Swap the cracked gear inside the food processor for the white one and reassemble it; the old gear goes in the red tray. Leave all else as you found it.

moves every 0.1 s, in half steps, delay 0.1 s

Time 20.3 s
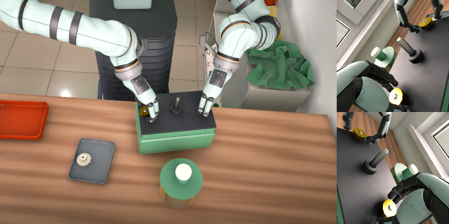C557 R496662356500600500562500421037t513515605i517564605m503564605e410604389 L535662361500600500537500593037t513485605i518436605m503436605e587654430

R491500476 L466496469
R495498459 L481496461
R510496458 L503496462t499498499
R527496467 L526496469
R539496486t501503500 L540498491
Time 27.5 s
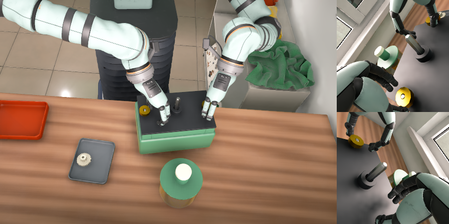C557 R501662354500600499562500422035t515516605i517564605m503564605e413603388 L537662360500600500537500593037t511486605i518436605m503436605e587654429

R466498480t498499499 L466498477t502500500
R480498467 L479496465t501498500
R503498465t498501499 L502496463
R524496470t499502500 L521498470t499498500
R536496486 L535496487t498499500
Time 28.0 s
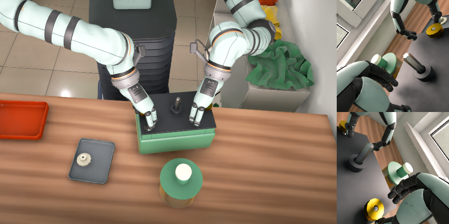C557 R496662347500600500562500422038t512514604i517564605m503564605e413604388 L532662352500600501537499593036t514485605i518436605m503436605e582652424

R539496505 L541496506e513506515
R531496526t502501500 L533496527
R517496539t503499500 L518496540t500503500
R495496542 L495496542t501504500
R476496539t501495501 L477496537
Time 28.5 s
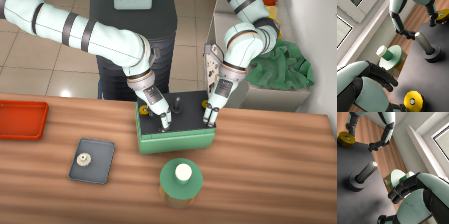C557 R504662351500600500562500422033t513518604i517564605m503564605e417603388 L540662356500600500537500593035t511484604i518436605m503436605e588653429

R461498519 L462496518
R456500499t499497500 L458496498t502500500
R466498480t498498500 L466498477t501499500
R483496467t498500500 L480498464
R505496463t499501500 L502496463
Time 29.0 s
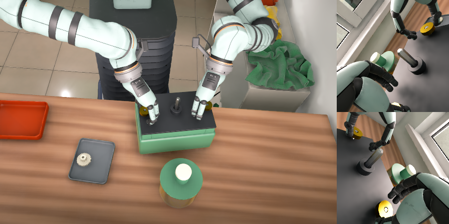C557 R495662351500600500562500422039t513513605i517564605m503564605e410603389 L531662356500600500537500593037t513486604i518436605m503436605e583653425

R523496471t500502500 L521496470t499499500
R535496487t500502500 L535496487e501504504
R539496505t501502500 L539496507t498500500
R533496524e524508497 L531496526
R517496539t503499500 L518496540t500504501
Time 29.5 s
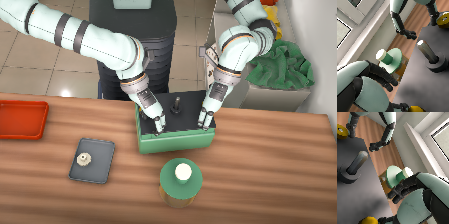C557 R503662347500600500562500422035t511516605i517564605m503564605e418604388 L538662352500600500537500593033t512482604i518436605m503436605e585653427

R495496542 L496496549
R474496537t500497500 L481496550
R458498525 L482496530t502501500
R454500515t499498500 Lt501500500
R471500507t499499500 Lt500499500
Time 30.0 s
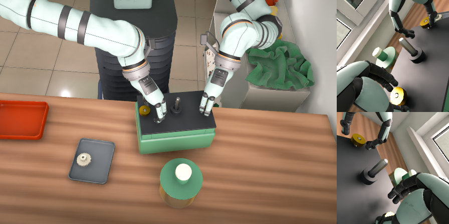C557 R498661355500600499562499422036t514515604i517564605m503564605e411602389 L537661362500600500537500593037t513486605i518436605m503436605e589653431

Rt499500500
R500496503
hold
hold
hold
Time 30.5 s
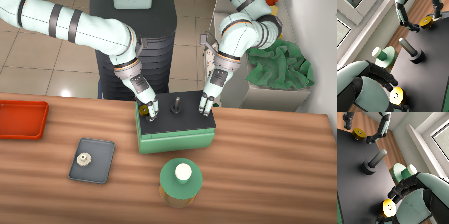C557 R496662356500600500562500422037t513515604i517564605m503564605e410602389 L537661362500600500537500593036t513485605i518436605m503436605e589653431

R499498501500516500500t500505500i500494500m500495500 L497500503499516499500t500494500i500505500m500505500
R500500500500528500500 L497502503499528499500
R500498500500520500500t500505500i501494500m500495500 L500500503500520500500t500494500i500505500m500505500
R499498501500504500500t500504500i501494500m500495500 L501498501500504500500t500494500i500505500m500505500
R497498503500486500500t500504500i500494500m500495500 L499496501500486500500t500495500i500505500m500505500
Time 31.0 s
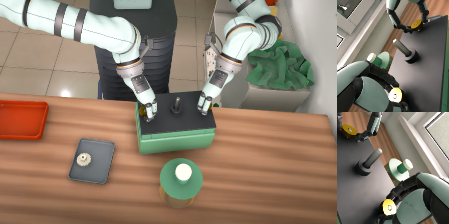C557 R496662355500600500551500414025t513520605i518557606m503558605e412601389 L537662362500600500549500587024t513479605i518442605m503442605e589654431

R497498503500472500500t500499500i500499500m500494500 L497496503500470500500t500500499i500506500m500501500e493502495
R497496503500464500500t500501499i500498499m500499499 L497496503500464500500t500496498i500502499m500502499
R497496503499462499500t500507499i500494499m500498499 L499496501500464500500t501490497i500504498m500503498
R498496504499464499500t501512497i499491497m500497498 L499494501500464500500t501485496i500507497m500505498
R498490504500468500500t501512497i499490497m500496498 L497488503499466499500t501485496i500508498m500506498
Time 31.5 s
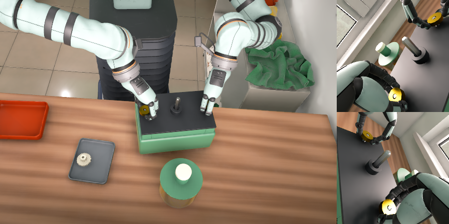C557 R496662356500600500576500435022t513521604i518555606m503555605e408603390 L537662362500600500519500598020t513477604i518445605m503443605e589653430

R497470503500480500500 L499468501499480499500
R494452505 L504452502
R473462511500508500500 L525466501500508500500e510490502
R448488517500520500500t501513497 L548494497500518500500
R438524518501526501500i500490497 L558532493500524500500
